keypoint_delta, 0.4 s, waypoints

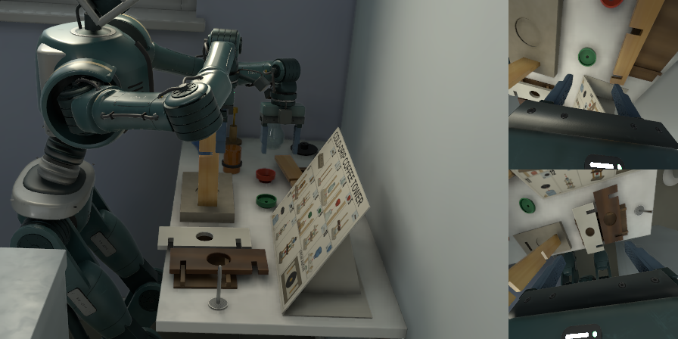R -37 591 1433, 0 100 0, 3 0 -100, 110. L 113 728 1702, 0 99 -15, 99 3 16, 72. Base. Camera 890, 3 42 91, 100 -6 0

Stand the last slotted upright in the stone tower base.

R500500500 L553558529484490611485494602 B500500500
